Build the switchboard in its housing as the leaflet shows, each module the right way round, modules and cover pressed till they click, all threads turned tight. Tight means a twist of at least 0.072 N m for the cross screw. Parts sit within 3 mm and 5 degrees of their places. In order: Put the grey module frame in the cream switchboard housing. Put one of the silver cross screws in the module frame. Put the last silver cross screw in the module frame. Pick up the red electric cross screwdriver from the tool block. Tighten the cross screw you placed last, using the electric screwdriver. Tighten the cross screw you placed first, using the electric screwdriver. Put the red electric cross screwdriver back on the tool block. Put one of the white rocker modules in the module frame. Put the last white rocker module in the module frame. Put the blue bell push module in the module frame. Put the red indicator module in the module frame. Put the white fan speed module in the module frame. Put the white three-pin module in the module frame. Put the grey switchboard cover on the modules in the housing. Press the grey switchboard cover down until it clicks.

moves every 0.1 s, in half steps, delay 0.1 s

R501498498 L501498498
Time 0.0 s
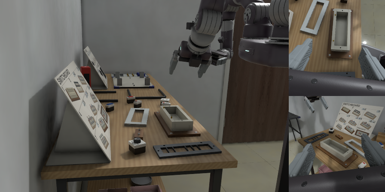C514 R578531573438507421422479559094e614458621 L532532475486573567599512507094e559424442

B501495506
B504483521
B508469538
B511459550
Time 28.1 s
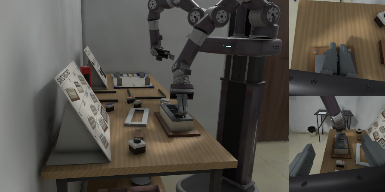C514 R526531608516506402404479483094e515458667 L534573486496564423400500505008e575480540

hold
L502500501
L503504500
L503506500
L503508500
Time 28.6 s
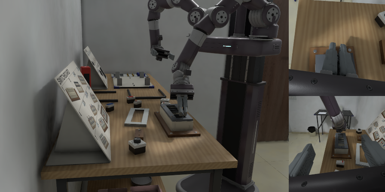C514 R526531608516506402404479483094e515458667 L534574486496564423400500505008e575481540

L502506501
L503498500
hold
hold
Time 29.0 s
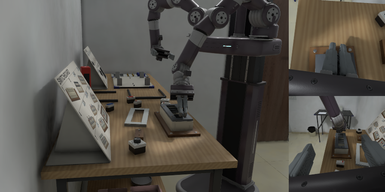C514 R526531608516506402404479483094e515458667 L534575486496564423400500505008e575482540

hold
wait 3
L502502501
L502504501
L503498500
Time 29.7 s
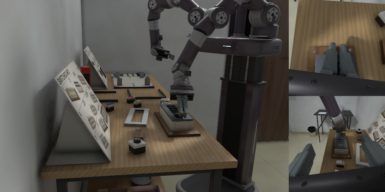C514 R526531608516506402404479483094e515458667 L534575486496564423400500505008e574482540

hold
hold
hold
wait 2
L502496501
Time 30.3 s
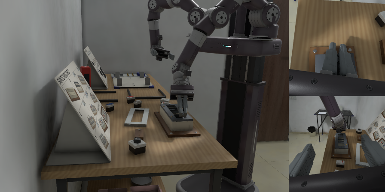C514 R526531608516506402404479483094e515458667 L534575486496564423400500505008e575481540

L502494501
L500492500
L497492500503500500500
hold
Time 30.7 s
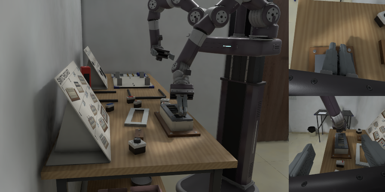C514 R526531608516506402404479483094e515458667 L533574486496564423400500505008e575481540

hold
hold
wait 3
L506500499
hold
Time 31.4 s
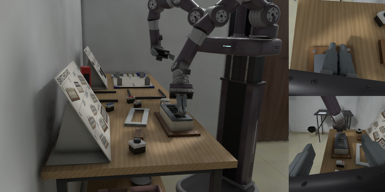C514 R526531608516506402404479483094e515458667 L533573486496565424400500505008e574480540

L503498500
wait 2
L503502500
L503506500
L503508500
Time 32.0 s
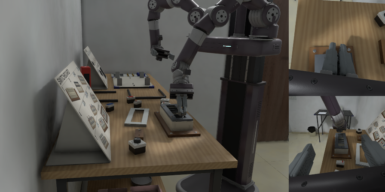C514 R526531608516506402404479483094e515458667 L533574486496565424400500505008e574480540

L503506500
L502506501
L503498500
hold
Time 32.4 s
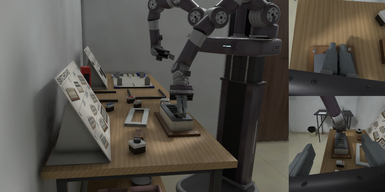C514 R526531608516506402404479483094e515458667 L533575486496565424400500505008e574482540

hold
hold
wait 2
L502500501
L502502501
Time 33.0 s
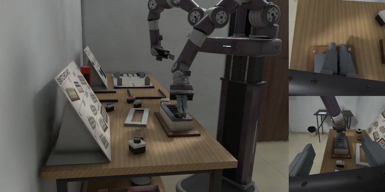C514 R526531608516506402404479483094e515458667 L533575486496565424400500505008e574481540

L503504500
L503504500
L503504500
hold
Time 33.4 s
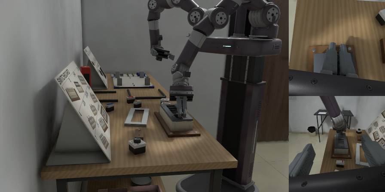C514 R526531608516506402404479483094e515458667 L533576486496565424400500505008e574482540

hold
hold
hold
hold
hold
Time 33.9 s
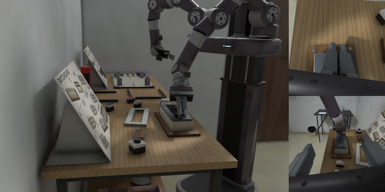C514 R526531608516506402404479483094e515458667 L533576486496565424400500505008e574483540

L503498500499500502518
hold
L503498500500500500500
hold
hold
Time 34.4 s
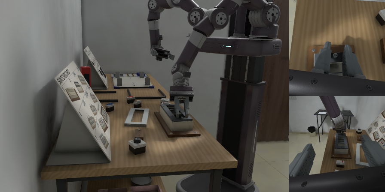C514 R526531608516506402404479483094e515458667 L533576486496564424400500505026e574483540

R497502498507508500497 L496474499500504500505
R489506495516518499490 L482452497500510500531
R481512492525526496500 L447454492500526500500
R475518490531532495494 L408468485500542500510
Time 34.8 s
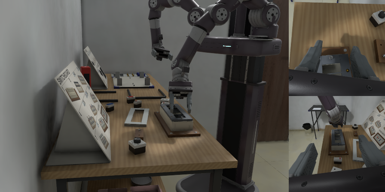C514 R524532607508514401402481489084e516456667 L530570486491564424401500511057e575478540

R472526488532536493500 L383488482502546501500
R469534488533536491497 L376506482502544501500
R470540491534536487500 L382528484502544501500
R473542493532538486500 L395540486500542503500
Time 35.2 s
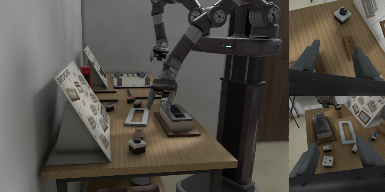C514 R517539605485537408401487511075e519449664 L505569482468565431409501542067e571481537

R476544496530538485500 L425542492500536503500
R481548496530536482500 L453536497500526503500
R484550499528536481500 L478522500500514503500
R488548499525534481500
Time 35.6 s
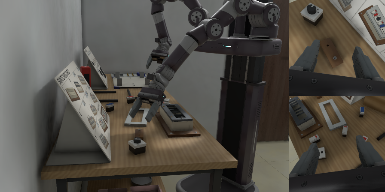C514 R512549604469559425406495535075e517447655 L490577480454565439420500561067e567494533

R492538501520528482500
R496526502514520488500
R500512500509512494500
hold
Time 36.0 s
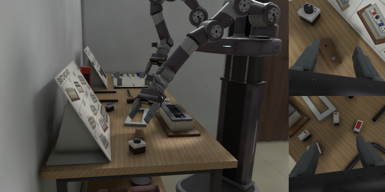C514 R510557604464571440414500551075e514448645 L490578480453565440421500562067e568496533

hold
R502498501
L503500500500502500474
L501512498
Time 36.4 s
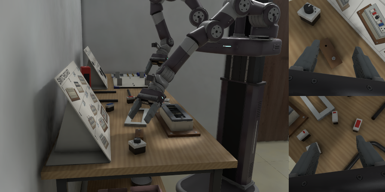C514 R510557604464572441415500552075e514448643 L490578480453565440421500562062e568496532

L501526498500502500479
L504534498
L504534498
L503528500
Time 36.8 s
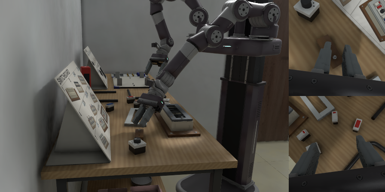C514 R509557604464572441415500552075e514448643 L490584480452565441422500563025e568501532

L503520502
L503508502
hold
L503500500
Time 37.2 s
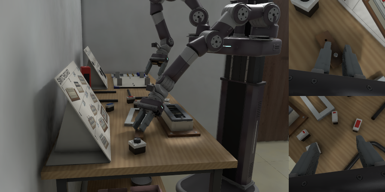C514 R510557604464572441415500552075e514448643 L490588480452565440422500563025e568506532

hold
L503500500500500500475
hold
hold
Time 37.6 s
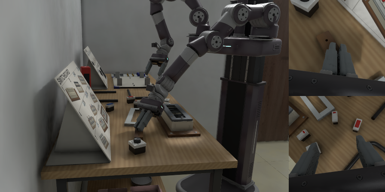C514 R510557604464572441415500552075e514448643 L490588480452564440422500563008e568506532

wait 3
R484488489502502504500 L504478501
R462476478507506507500 L507454505
R442462467512510511500 L513430516500496500500
R429452458514514515500 L525418534500494500500
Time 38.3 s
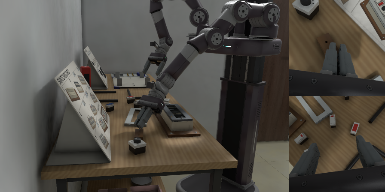C514 R505555602461573444416497554075e514445637 L490583480452564441422500563008e568502532

R420448451516518516500 L539420556500492500500
R416448446515520518500 L546432574498492499500
R415448440511522515500 L552448583498492499500
R414452438508524513500 L556462588500492497500
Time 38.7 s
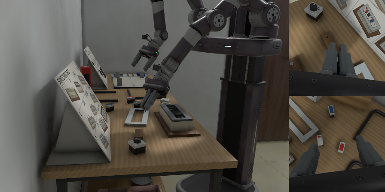C514 R485544590445573459425479563075e521431613 L498566494454564438419499559008e573479543

R415456433501526508500 L558474592501490498500
R417462430495528504500 L558480592500490500500
R418468428490526500500 L558488594498492499500
R417472430487524498500 L558498594500492497500
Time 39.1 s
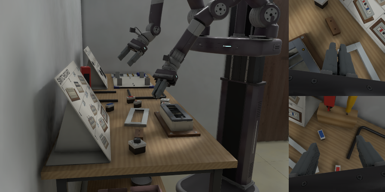C514 R469537578436571470438476574075e524429604 L509562512457564436416499555008e578471552

R414478430482524497500 L558506594501492498500
R413484429480522498500 L558514592500492500500
R416490432478518500500 L555524585498492499500
R423494439477514501500 L551532574498492499500
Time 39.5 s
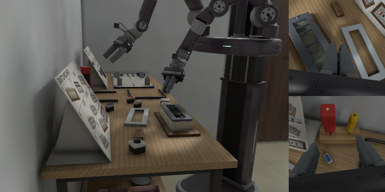C514 R450533563433569473452487587075e521433597 L521563532461564434414499550008e582469564

R440498453479510502500 L537530555500494500500
R459498469484508501500 L525526537501496498500
R480498483 L515516518
L507504505502498501500
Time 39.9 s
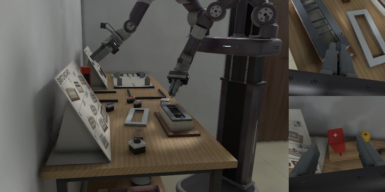C514 R436533552430565470460499591075e516442593 L529569545464564432411500547008e583473573

hold
R502498501499500502500 L502498501
hold
R502498501
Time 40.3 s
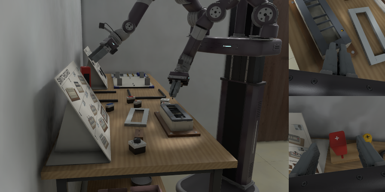C514 R435533551430565469460500592075e515443593 L529570545465564432411500546008e583474573

hold
hold
R504496501
R506494502
hold
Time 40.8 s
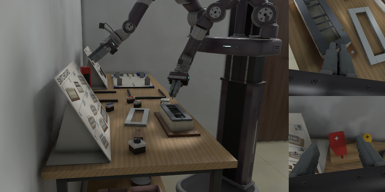C514 R435533551430564469460500592075e515443593 L529570545465564432411500546008e583474573

hold
hold
L496500488
L488502475
L486504468
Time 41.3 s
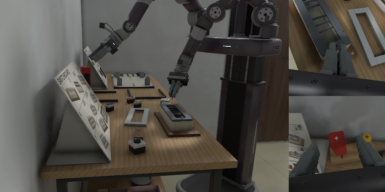C514 R436533552430564469460500592075e516442593 L528571543465564432411500546008e582474572

L487504469
L492508477
L496510488
L499506494
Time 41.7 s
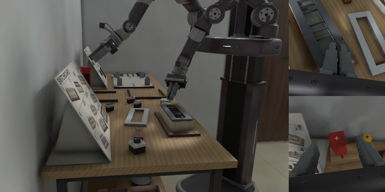C514 R435533551430564469460500592075e516442593 L525572538465564432411500546008e581476569

L500500500500502500500
hold
hold
hold
L503502500
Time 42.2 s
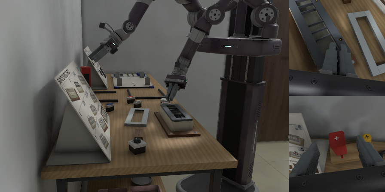C514 R436533552430564469460500592075e516442593 L525573538465564432411500546008e580477569

L503506500
L503508500
L503508500
L503508500
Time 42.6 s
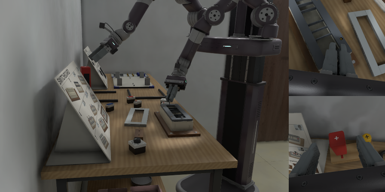C514 R436533552430564469460500592075e516442593 L525574537465564432411500546008e580478569

L503498500
hold
hold
hold
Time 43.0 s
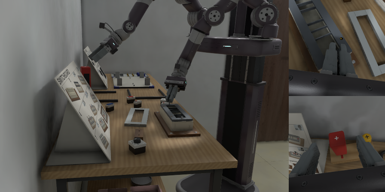C514 R436533552430564469460500592075e516442593 L525575537465564432411500546008e580478569

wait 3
L503500500
L503502500
L503504500
L503504500
hold
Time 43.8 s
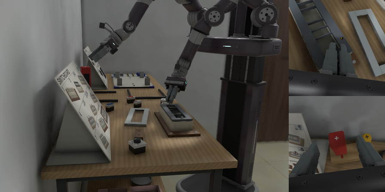C514 R436533552430564469460500592075e516442593 L525576537465564432411500546008e580479569

hold
L502498501500500500518
hold
hold
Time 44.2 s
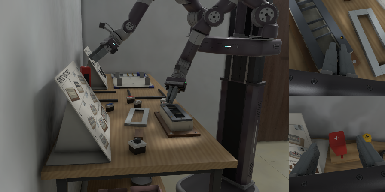C514 R436533552430564469460500592075e516442593 L525576537465564432411500546016e580479569

hold
hold
hold
L505498503
L505496506
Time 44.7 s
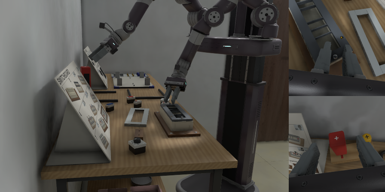C514 R436533552430564469460500592075e516442593 L525576538465564432411500546026e580479569

hold
hold
L503498500500500500497
hold
